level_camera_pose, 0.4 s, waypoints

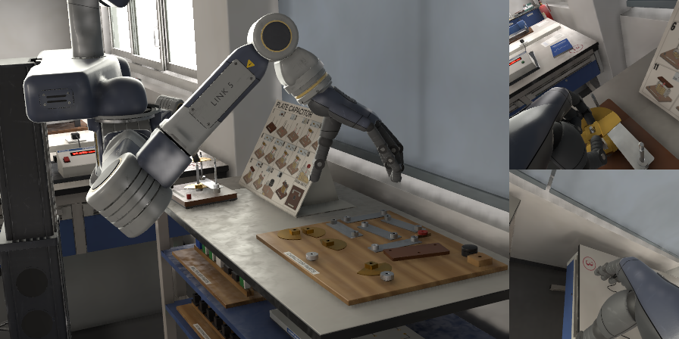R 135 292 1131, 0 100 0, 100 0 -4, 96, tips 15 -12 123, 21 106 124, 4 106 125, -13 107 122, -28 104 102. L -201 536 2307, 30 95 8, 17 3 -99, 9, tips 17 -30 107, 18 -62 109, 6 -45 62, -10 -43 56, -22 -42 51. Base. Camera 651, -1 24 97, 100 5 0
R534573533500600500600500496096t500500500i500500500m500500500r500500500l500500500 L450634827530595508517503401009t500500500i500500500m500500500r500500500l500500500 B500500500

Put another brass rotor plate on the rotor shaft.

L450638827530595508517503401000t500493496i502509496m500501501r500501500 B500499500
